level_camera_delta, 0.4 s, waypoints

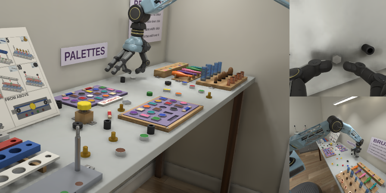R -33 349 1554, -5 100 -4, -82 -6 -56, 23, tips 0 -24 157, 30 124 157, 0 22 160, -30 125 157. Camera 375, 2 29 96, 100 -6 0

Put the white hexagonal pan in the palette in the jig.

R499520500500500500501t500501500i500500500m500499500
